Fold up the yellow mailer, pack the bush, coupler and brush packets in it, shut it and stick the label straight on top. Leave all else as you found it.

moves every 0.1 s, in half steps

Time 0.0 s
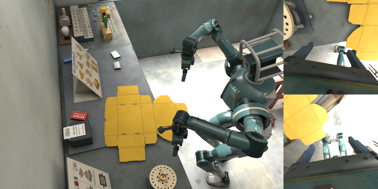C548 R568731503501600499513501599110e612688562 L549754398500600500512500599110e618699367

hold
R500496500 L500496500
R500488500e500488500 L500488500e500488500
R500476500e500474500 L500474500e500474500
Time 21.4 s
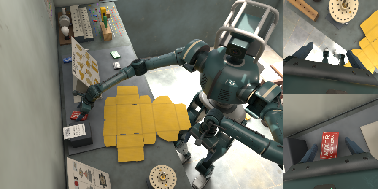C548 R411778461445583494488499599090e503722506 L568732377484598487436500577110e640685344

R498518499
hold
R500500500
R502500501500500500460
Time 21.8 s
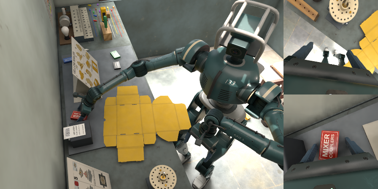C548 R411781461444583494488500599090e503723505 L568732377484598487436500577110e640685344

R500500500500500500460
R500500500500500500460
R500500500500500500460
R499500502500500500460
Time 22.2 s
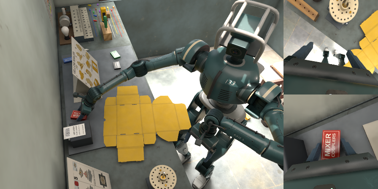C548 R411781461444583494488500599064e503723505 L568732377484598487436500577110e640685344

R499500502498500499460
R500500500500500500490
R500502500500500500490
R501502498500500500490
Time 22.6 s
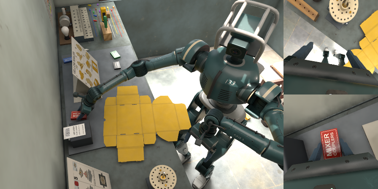C548 R411781461444583494488500599054e503723506 L568732377484598487436500577110e640685344

R501502498500500500490
hold
hold
R500500500
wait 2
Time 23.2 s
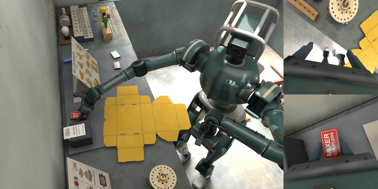C548 R411781461444583494488500599054e503723506 L568732377484598487436500577110e640685344

R501476503
R509452504
R537442506e496480565
R570450506
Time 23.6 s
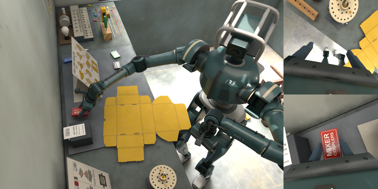C548 R417771462444583494488500599054e503721513 L568732377484598487436500577110e640685344

R597470506498492499500
R611488503498482499500
R620498503501472498500
R623502502501468498500
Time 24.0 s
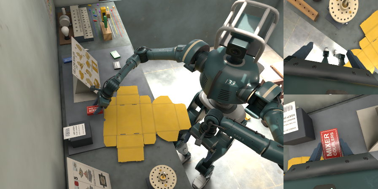C548 R440768463445583485474500596054e506719533 L568732377484598487436500577110e640685344

R623502502501466498500
R621502501501466498500
R602502499501472498500
R577502501498478499500
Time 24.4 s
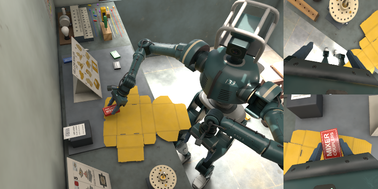C548 R463768463450583474454499589054e512715547 L568732377484598487436500577110e640685344

R544502501498486499500
R516500499
hold
hold
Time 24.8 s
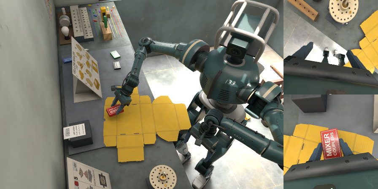C548 R467769463452583472450500587054e513714549 L568732377484598487436500577110e640685344

R500500500
B500500495
B500500484
B500500470
B500500457
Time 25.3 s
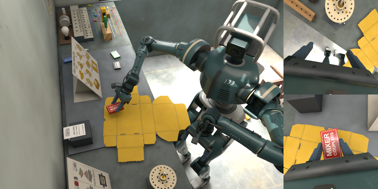C548 R467769469450583474454500589054e517714554 L564732379483598488439500579110e634685343

B500500446
B500500437
B500500429
B500500425
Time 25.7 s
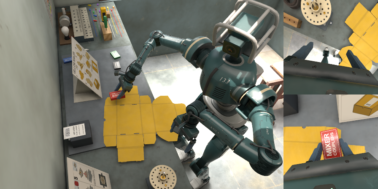C548 R469769497446583483470500596054e533714572 L548732391481598491455500589110e611685343

B500500423
B500500423
B500500426
B500500432
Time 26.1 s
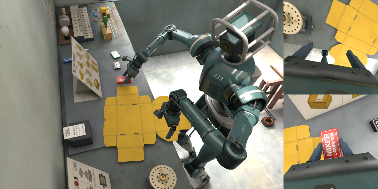C548 R478769531444583496493500600054e558714589 L532732410480598495476500597110e583685349

B500500440
B500500451
B500500463
B500500476
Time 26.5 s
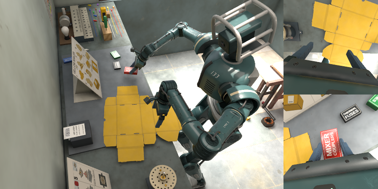C548 R489769553444583504508500600054e577714598 L524732425480598498491500600110e565685357

B500500489
hold
hold
hold
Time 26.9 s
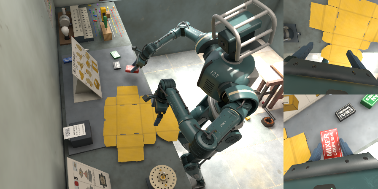C548 R491769555444583505510500600054e579714599 L523732427479598499492500600110e562685358

hold
R500518500
R498536499
R499546497
